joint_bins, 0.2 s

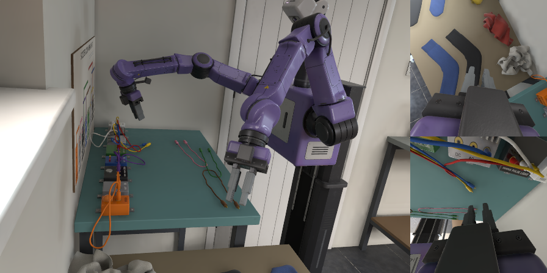R joints 113 27 42 48 -8 -129 33, 577 -366 953, -38 -13 -91, 36 -93 -2, 20. L joints 162 -15 -27 124 16 -21 28, 466 445 993, 34 42 -84, 77 -64 -1, 20. Torso joints 687. Base. Camera 777 1058 1349, -32 -90 -31, -95 30 11

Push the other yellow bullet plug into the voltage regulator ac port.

122 111 123 134 127 111 121 55 128 128 128 128 128 128 128 55 128 128 128 128
